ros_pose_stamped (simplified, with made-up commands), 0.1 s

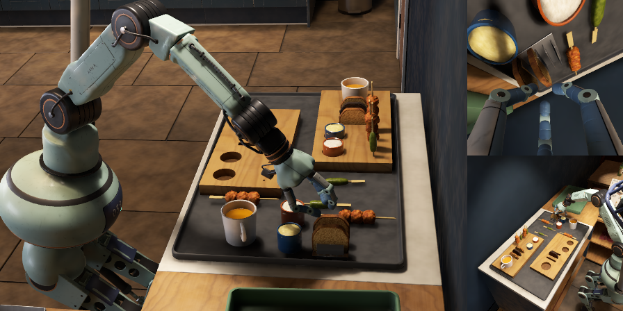R 626 -252 913, 57 0 -82, 71 50 50, 28, tips 0 -22 146, 19 11 146, -19 11 146. Base. Camera 717 -1623 1837, -18 85 -50, 98 16 -7
pose: {position: {x: 0.6256, y: -0.2521, z: 0.9131}, orientation: {x: 0.478, y: 0.826, z: 0.150, w: 0.260}}
gripper: {position: 0.0275}
thumb: {thumb_x: 0.0000, thumb_y: -0.0218, thumb_z: 0.1461}
index: {index_x: 0.0190, index_y: 0.0110, index_z: 0.1464}
middle: {middle_x: -0.0188, middle_y: 0.0105, middle_z: 0.1461}
base: {forward: 0.0000, left: 0.0000, turn_left: 0.000}

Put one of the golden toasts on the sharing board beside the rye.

pose: {position: {x: 0.6260, y: -0.2515, z: 0.9109}, orientation: {x: 0.478, y: 0.825, z: 0.150, w: 0.261}}
gripper: {position: 0.0277}
thumb: {thumb_x: 0.0000, thumb_y: -0.0215, thumb_z: 0.1456}
index: {index_x: 0.0195, index_y: 0.0114, index_z: 0.1464}
middle: {middle_x: -0.0190, middle_y: 0.0107, middle_z: 0.1461}
base: {forward: -0.0002, left: -0.0001, turn_left: 0.000}
